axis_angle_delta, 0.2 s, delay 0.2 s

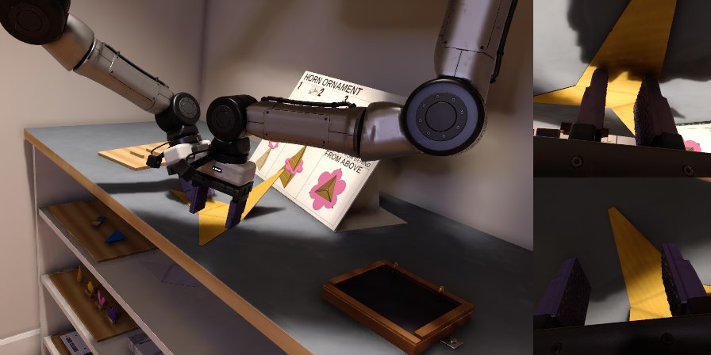R 103 112 53, 2 12 -99, 35 93 12, 63. L 268 174 24, -27 -39 -88, 83 -56 0, 26. Base. Camera -689 -8 382, 95 5 -31, 8 -99 11

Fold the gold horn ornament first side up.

right position: -1.1 1.1 -3.0; rotation: -0.35 0.22 0.91 17.6; gripper: 5.7
left position: 0.0 0.0 0.0; rotation: -0.80 -0.59 0.06 0.1
base: 0.0 0.0 0.0
